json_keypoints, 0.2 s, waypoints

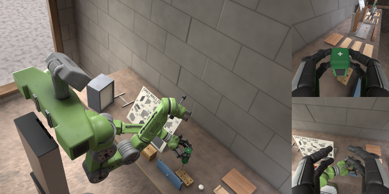R 596 -229 1323, 70 13 -71, 17 -98 0, 37, tips 18 -27 147, 18 26 147, -18 27 147, -18 -26 147. L 618 -328 1034, 43 -77 -48, -88 -48 -2, 35, tips 19 25 146, 18 -26 146, -18 -25 145, -18 25 146. Base. Camera -277 -795 2340, 53 52 -67, 75 -65 8
{"right": {"points": [512.6, -244.0, 1407.3, 591.2, -200.7, 1322.7, 601.2, -257.2, 1322.4], "thumb": [18.3, -26.9, 146.6], "index": [18.4, 26.5, 146.6], "middle": [-18.4, 27.2, 146.7], "ring": [-18.4, -26.3, 146.6]}, "left": {"points": [567.0, -236.3, 1090.9, 594.2, -341.5, 1033.1, 642.2, -315.5, 1034.2], "thumb": [19.3, 24.5, 145.7], "index": [18.4, -26.1, 145.6], "middle": [-18.4, -25.2, 145.4], "ring": [-18.4, 25.5, 145.9]}, "base": [0.0, 0.0, 0.000]}

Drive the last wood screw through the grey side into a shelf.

{"right": {"points": [512.2, -243.7, 1407.5, 590.9, -200.3, 1322.9, 600.8, -257.1, 1322.6], "thumb": [18.3, -27.1, 146.6], "index": [18.4, 26.2, 146.7], "middle": [-18.4, 27.6, 147.0], "ring": [-18.4, -25.9, 146.6]}, "left": {"points": [566.4, -236.6, 1085.2, 599.9, -338.0, 1027.0, 634.9, -319.2, 1027.9], "thumb": [19.1, -12.3, 126.6], "index": [17.4, 24.0, 115.6], "middle": [-18.4, 24.8, 113.4], "ring": [-19.4, -24.7, 115.8]}, "base": [0.0, -0.1, 0.000]}
